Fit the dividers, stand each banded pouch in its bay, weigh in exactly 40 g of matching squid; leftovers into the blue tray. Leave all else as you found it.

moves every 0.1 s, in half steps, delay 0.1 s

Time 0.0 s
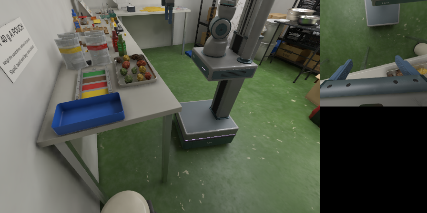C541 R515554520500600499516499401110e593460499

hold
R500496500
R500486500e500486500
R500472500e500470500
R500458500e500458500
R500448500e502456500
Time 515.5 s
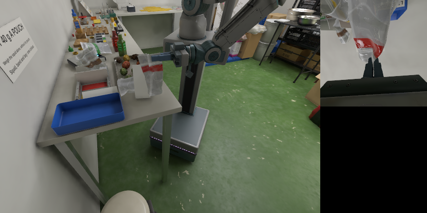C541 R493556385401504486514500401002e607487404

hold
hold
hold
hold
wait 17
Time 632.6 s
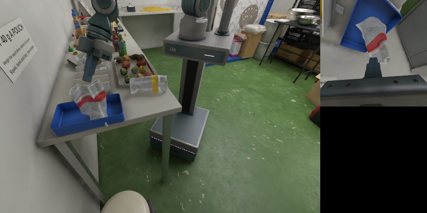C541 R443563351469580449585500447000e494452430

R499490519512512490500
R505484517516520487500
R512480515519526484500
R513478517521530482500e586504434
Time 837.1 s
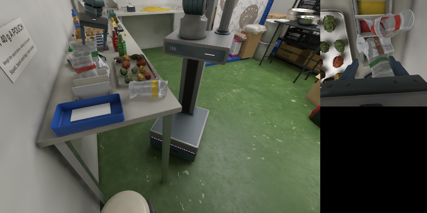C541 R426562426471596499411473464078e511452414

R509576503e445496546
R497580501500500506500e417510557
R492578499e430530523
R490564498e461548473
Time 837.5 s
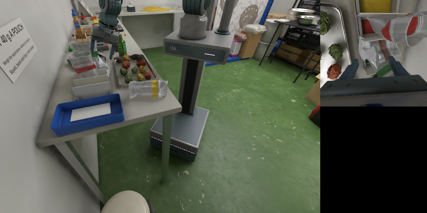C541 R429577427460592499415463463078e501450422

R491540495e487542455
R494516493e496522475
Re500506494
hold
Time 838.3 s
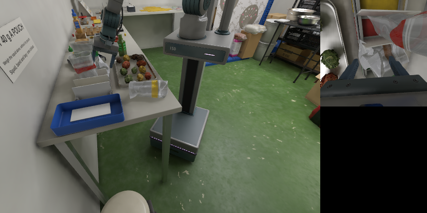C541 R427586427460592499415463463078e496458418

R489534502
R487544501500500500497
R491530501
R498508499500500500497
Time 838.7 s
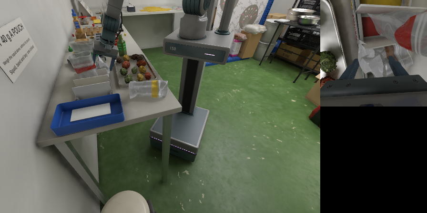C541 R426591427460592499415463463075e494464413

R499498502
R499498502500500500497
R500500500
R503500499500500500497
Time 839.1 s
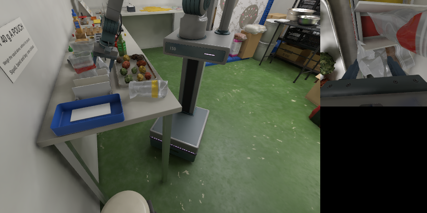C541 R425592427460592499415463463069e494465413

hold
R500500500500500500497
hold
R500500500500500500497
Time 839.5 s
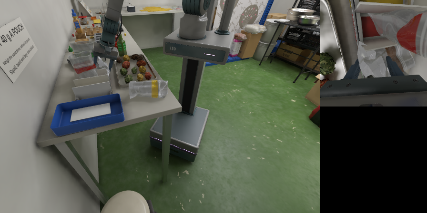C541 R425592427460592499415463463063e494465412

hold
R500500500500500500497
hold
R500500500500500500497
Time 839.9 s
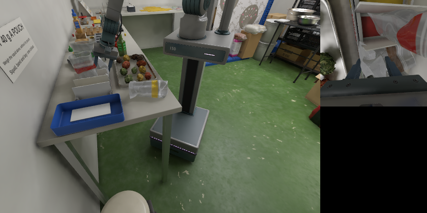C541 R425592427460592499415463463057e494465412

hold
R500500500500500500497
hold
R500500500500500500497
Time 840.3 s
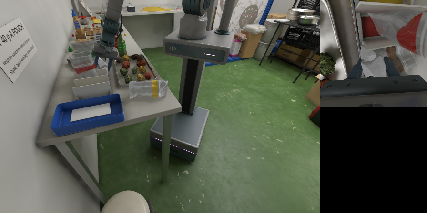C541 R425592427460592499415463463052e494465412

hold
R500500500500500500497
hold
R500500500500500500497
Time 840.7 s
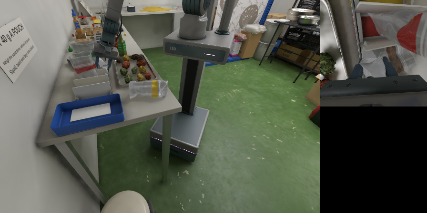C541 R425592427460592499415463463046e494465412

hold
R500500500500500500497
hold
hold
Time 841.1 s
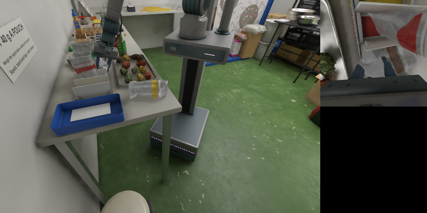C541 R425592427460592499415463463041e494465412

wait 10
R519492507
R536484513
R533486510500500500497
R514494503500500500496
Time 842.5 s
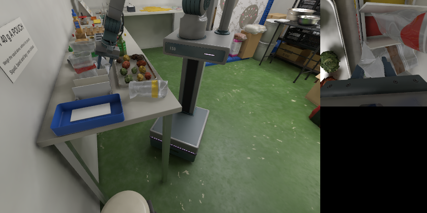C541 R429591429461592499415463463041e497463411

R500500500500500500500
hold
hold
hold
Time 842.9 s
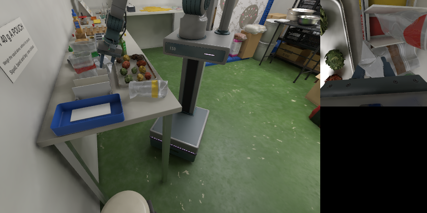C541 R430590429460592499415463463038e498463411

hold
hold
hold
hold
hold
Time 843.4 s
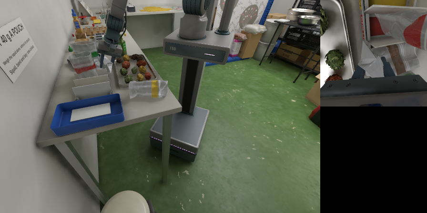C541 R430590429460592499415463463038e498463411

hold
hold
hold
hold
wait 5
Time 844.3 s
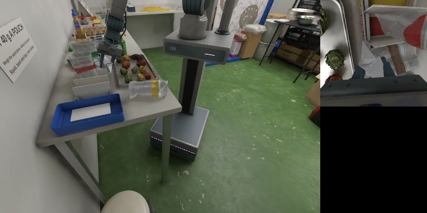C541 R430590429460592499415463463038e498463411

hold
hold
hold
hold
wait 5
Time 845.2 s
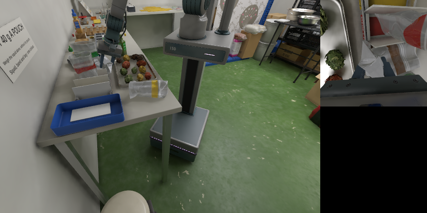C541 R430590429460592499415463463038e498463411

hold
hold
hold
hold
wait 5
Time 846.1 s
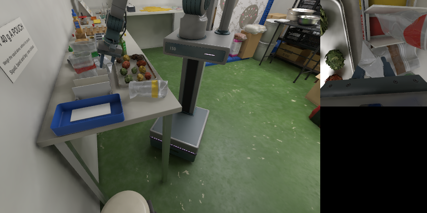C541 R430590429460592499415463463038e498463411

hold
hold
hold
hold
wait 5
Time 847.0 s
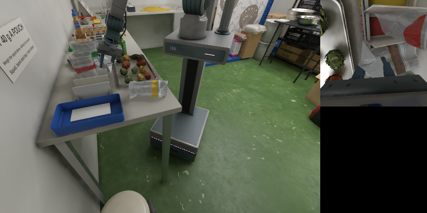C541 R430590429460592499415463463038e498463411

hold
hold
hold
hold
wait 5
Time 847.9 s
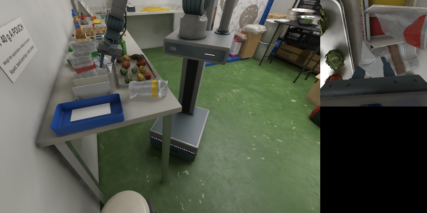C541 R430590429460592499415463463038e498463411

hold
R514476507506500502500
R532452516511500504500
R554434522515502501500
R566434529512502496500
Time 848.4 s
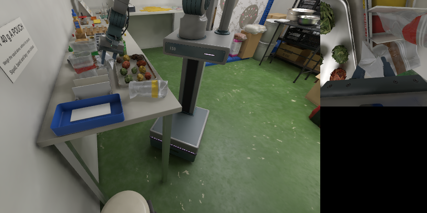C541 R433586430459591502415463462038e502459411

R562440529509502493500
R554450526508502495500e504422638
R534462517505502498500
hold
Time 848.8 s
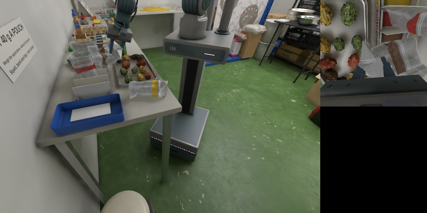C541 R447572436462592510414469460038e507441435

hold
hold
R499500502
hold
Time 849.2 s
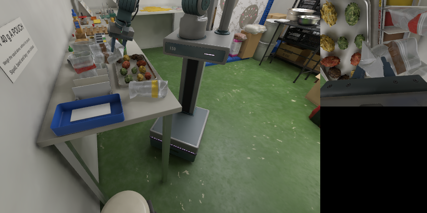C541 R448572436463592511413470460038e508439438

hold
hold
hold
hold
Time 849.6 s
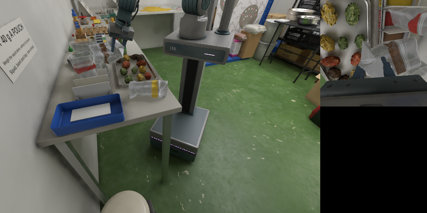C541 R448572436463592511413470460038e508439438

hold
hold
hold
hold
